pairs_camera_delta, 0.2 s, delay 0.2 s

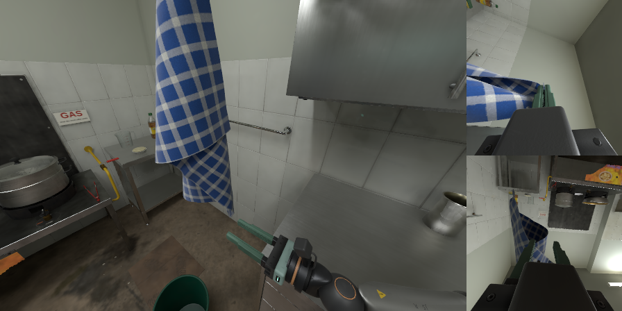R 10 194 404, -80 -27 53, -60 38 -71, 37. L -92 -417 184, -21 -60 77, -34 -70 -63, 2. Head -5 28. Camera 1430, 0 -88 -47

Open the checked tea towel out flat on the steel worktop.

L: position x=+0 y=+0 z=+0 rotation rx=+0.1 ry=+0.0 rz=+0.0 grip=-2
